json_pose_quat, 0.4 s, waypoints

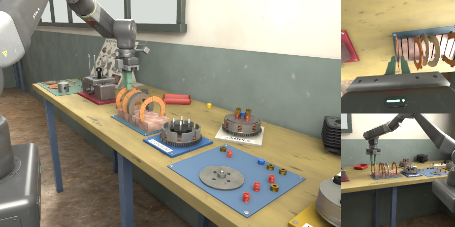R 503 508 117, 0 0 -100, 23 -97 0, 14. Base. Camera 215 -562 360, 39 87 -31, 91 -41 2
{"arm": {"position": [0.503, 0.508, 0.117], "rotation": [0.001, 0.993, 0.118, -0.002], "gripper": 0.014}, "base": [0.000, 0.000, 0.000]}

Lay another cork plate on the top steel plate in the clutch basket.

{"arm": {"gripper": 0.000}}
